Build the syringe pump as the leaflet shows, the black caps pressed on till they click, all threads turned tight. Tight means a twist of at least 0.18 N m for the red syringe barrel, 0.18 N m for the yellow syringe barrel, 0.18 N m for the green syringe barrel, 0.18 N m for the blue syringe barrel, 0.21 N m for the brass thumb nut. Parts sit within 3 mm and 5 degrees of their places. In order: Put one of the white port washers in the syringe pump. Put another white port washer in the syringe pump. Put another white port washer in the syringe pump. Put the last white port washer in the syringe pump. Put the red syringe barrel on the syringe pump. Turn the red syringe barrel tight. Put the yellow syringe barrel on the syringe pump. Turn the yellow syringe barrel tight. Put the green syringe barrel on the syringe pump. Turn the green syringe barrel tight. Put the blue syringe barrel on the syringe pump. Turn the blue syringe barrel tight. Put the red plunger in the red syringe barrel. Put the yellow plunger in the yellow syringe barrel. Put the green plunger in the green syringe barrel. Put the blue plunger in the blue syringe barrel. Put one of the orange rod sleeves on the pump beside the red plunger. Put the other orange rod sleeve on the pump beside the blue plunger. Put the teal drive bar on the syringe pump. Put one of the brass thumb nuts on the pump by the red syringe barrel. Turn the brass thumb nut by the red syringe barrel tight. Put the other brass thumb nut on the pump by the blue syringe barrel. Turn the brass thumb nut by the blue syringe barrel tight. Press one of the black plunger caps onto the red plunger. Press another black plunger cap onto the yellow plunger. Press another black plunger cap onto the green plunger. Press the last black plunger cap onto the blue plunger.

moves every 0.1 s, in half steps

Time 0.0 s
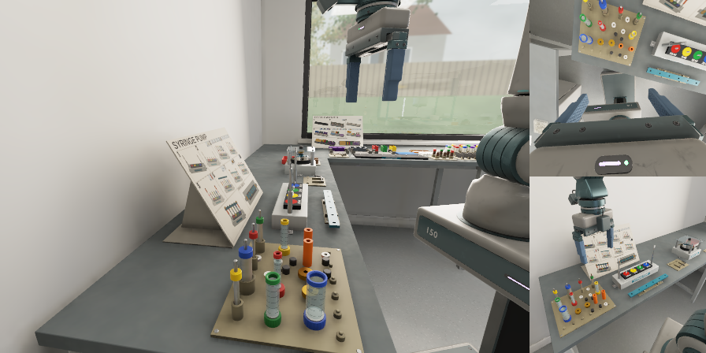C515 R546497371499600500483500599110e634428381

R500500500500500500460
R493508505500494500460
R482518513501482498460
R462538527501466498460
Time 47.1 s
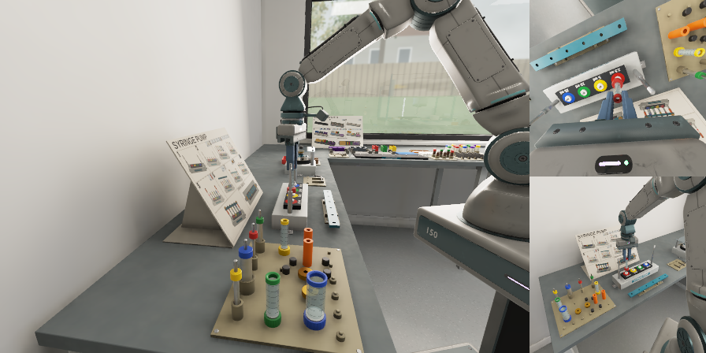C515 R520544435500600500455500411014e594443413

hold
hold
R498508499
R499518497
R499522497
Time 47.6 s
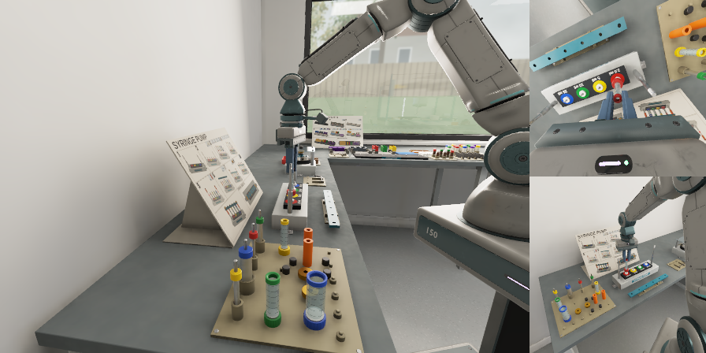C515 R519546434500600500455500411014e593443413

R500518500
R500516500
R500514500
R500510500
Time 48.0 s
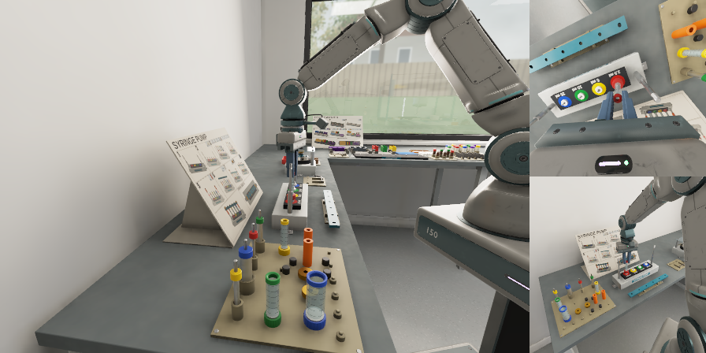C515 R520549434500600500455500411014e592444414

hold
R497504501500500500500
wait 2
R496504500500544500500
R496504500500588500500
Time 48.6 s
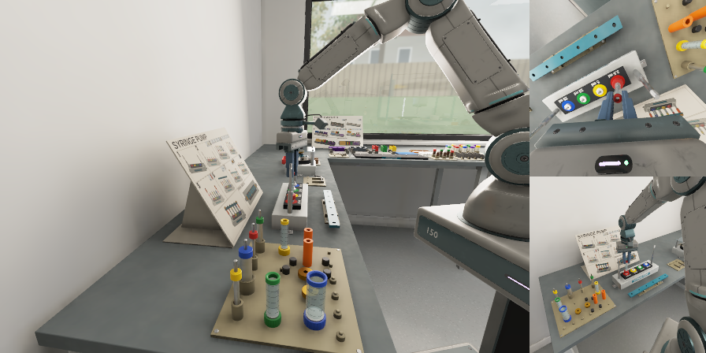C515 R520549434500600500439500421014e592444413

R497504501503612499500
R497504501503616499500
R497504501502616501500
R497504501500616500500
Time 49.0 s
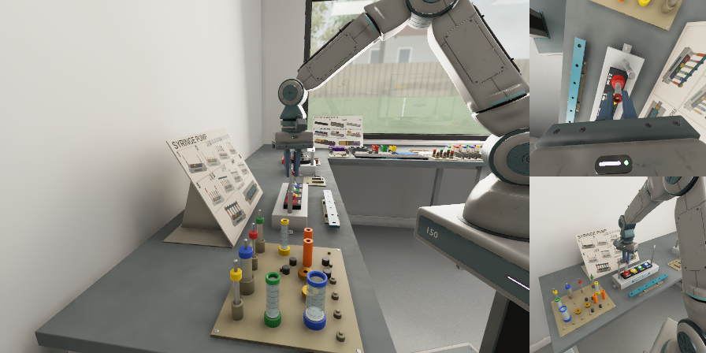C515 R520549434500600500401500488014e590443408

R497504501501614498500
R497504501501614498500
R497504501503616499500
R497504501503616499500
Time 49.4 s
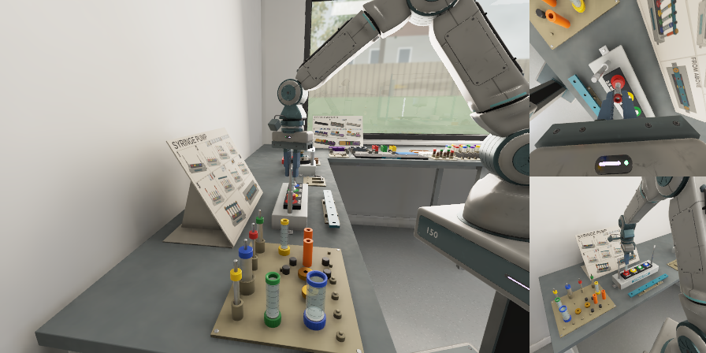C515 R520549434500600500422500563014e587443403

R497504501501616498500
R498504499500616500500
R498504499502616501500
R498504499502614501500
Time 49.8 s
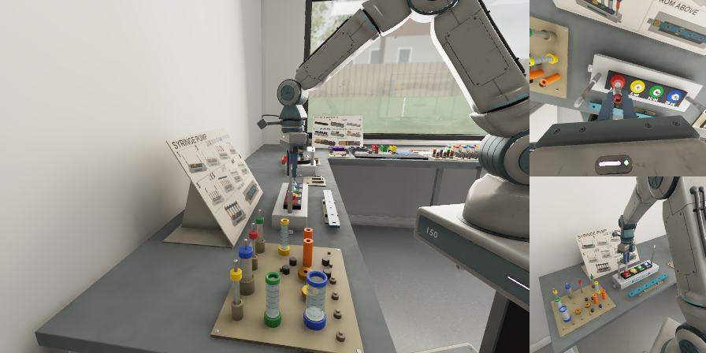C515 R520549434500600500492500600014e585443399

R498504499501614498500
R498504499501616498500
R498504499501616498500
R498504499500616500500
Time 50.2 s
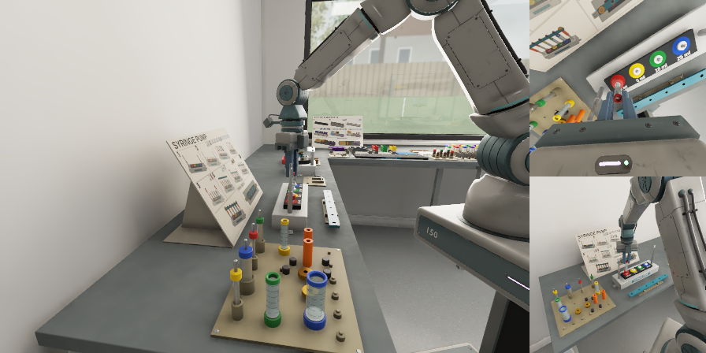C515 R520549434500600500566500575014e583444394

R498504499500614500500
R498504499503614499500
R498504499501616498500
R498504499501616498500
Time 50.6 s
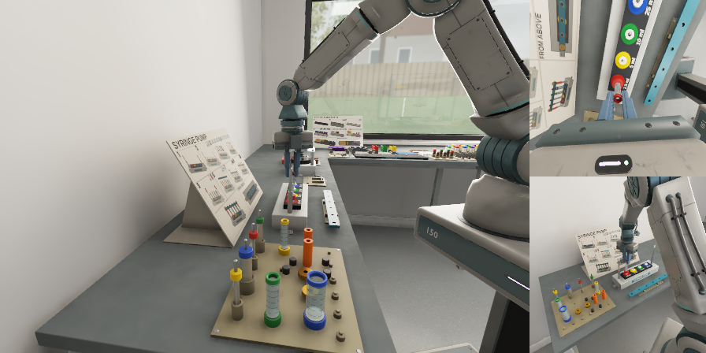C515 R520549434500600500600500505014e580445388

R498504499500616500500
R498504499503614499500
R496504498501614498500
R496504498500616500500
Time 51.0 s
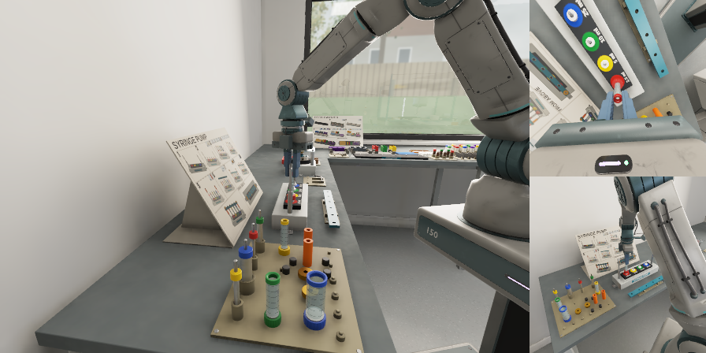C515 R520549434500600500580500440014e577447383

R496504498500616500500
R496504498501616498500
R496504498501614498500
R496504500503614499500
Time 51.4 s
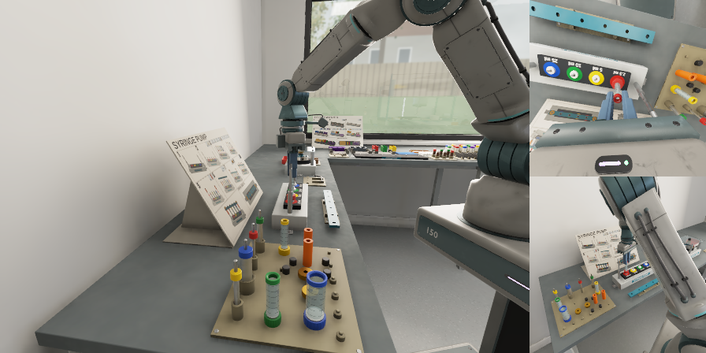C515 R520549434500600499502499400014e573451376

R496504500502616501500
R496504500502608501500
R496504500500570500500
R496504500500530500500
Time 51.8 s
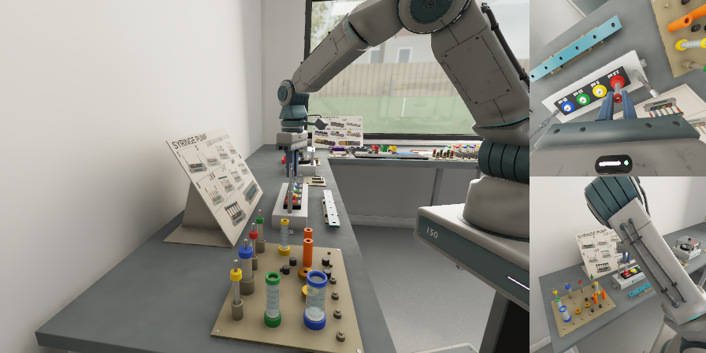C515 R520549434500600499445500417014e569455370

hold
hold
R497504501500500500513
R499504502500492500500
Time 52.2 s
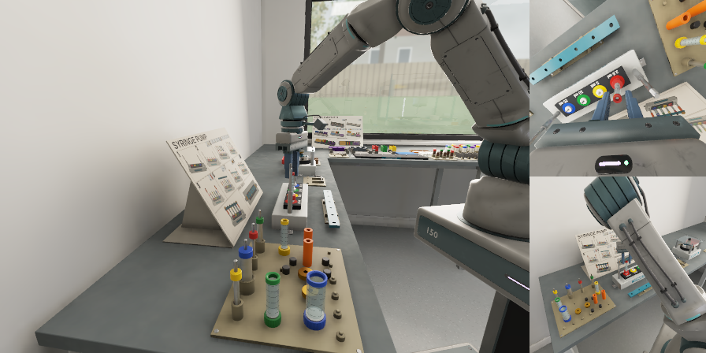C515 R519549434500600499444500417027e569455370

R499502502500456500500
R502498501500414500500
R500498500499392502500
R500500500499388502500
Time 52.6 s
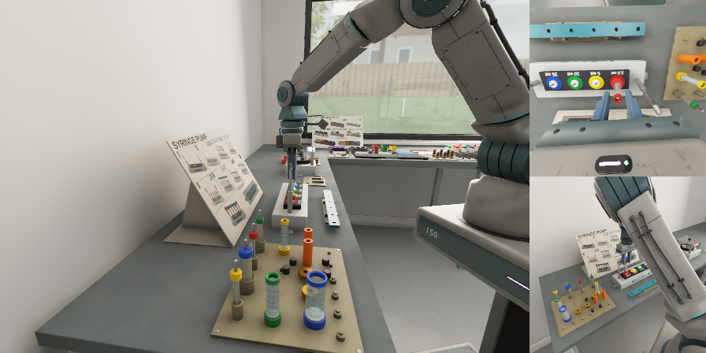C515 R519549434500600500500500400027e572452374

R500500500499386502500
R501500498500386500500
R500498500500386500500
R500498500499386502500
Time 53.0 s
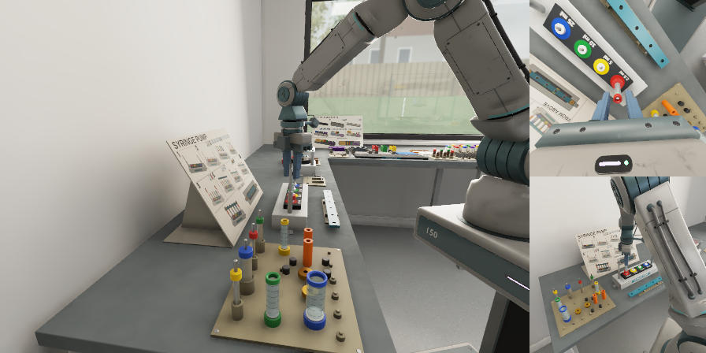C515 R520549434500600500572500431027e576448381

R500500500499386502500
R500500500497386501500
R498500499498388499500
R500500500500388500500
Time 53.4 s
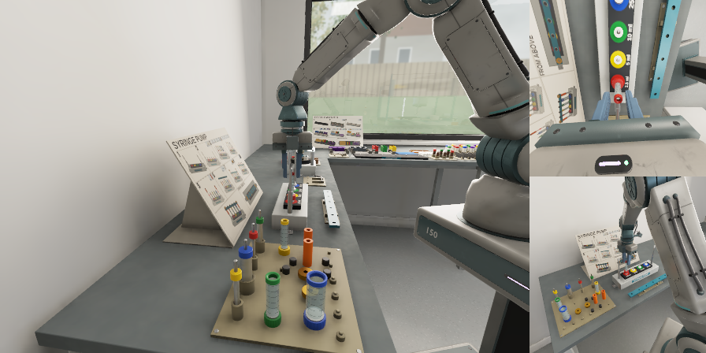C515 R519549434500600500600500503027e579446388

R500500500499386502500
R500500500499386502500
R499500502500386500500
R500500500500386500500
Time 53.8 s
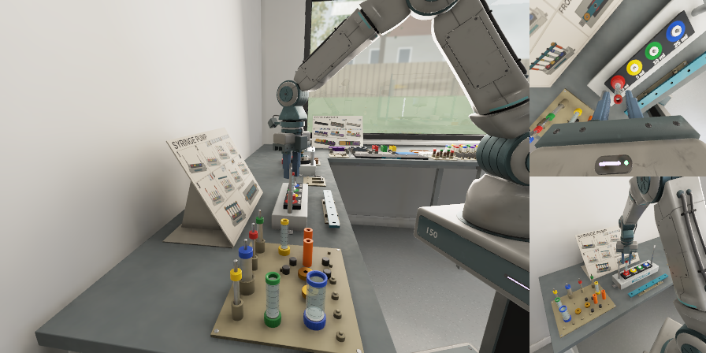C515 R519549434500600500567500574027e582444393

R501498498498388499500
R500500500498388499500
R500500500500386500500
R500500500499386502500
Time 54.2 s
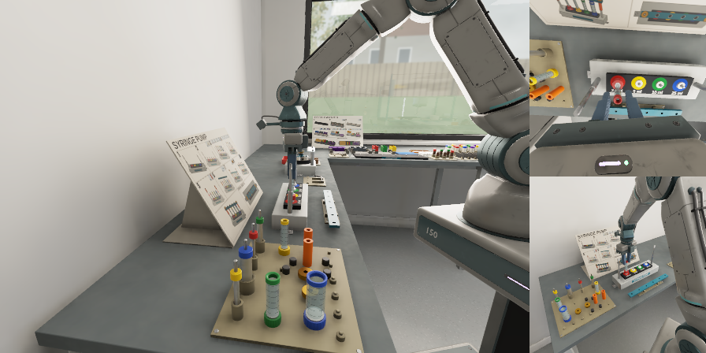C515 R519549434500600500493500600027e585444398

R500498500497386501500
R500500500498386499500
R500500500500386500500
R501500498499388502500
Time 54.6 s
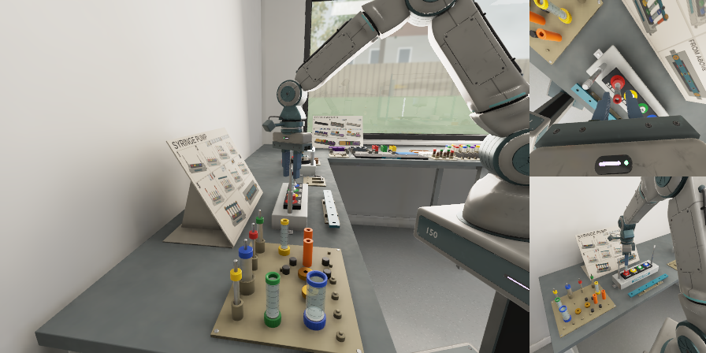C515 R519549434500600500423500564027e587443403

R500500500499388502500
R500500500500386500500
R500500500500386500500
R500498500498386499500
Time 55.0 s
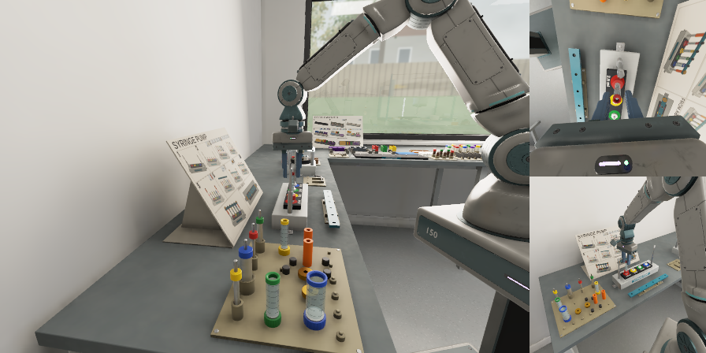C515 R519549434500600500401500490027e589443408

R500500500498386499500
R500500500497386501500
R500500500499388502500
R500500500499394502500
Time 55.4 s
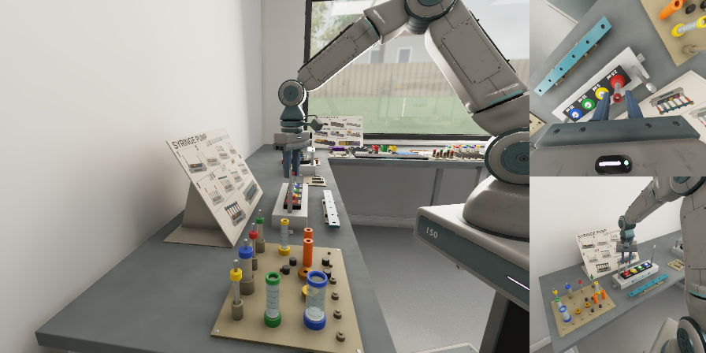C515 R519549434500600500438500422027e592444414

R498500499500430500500
hold
R500500500
R500500500500500500473
hold
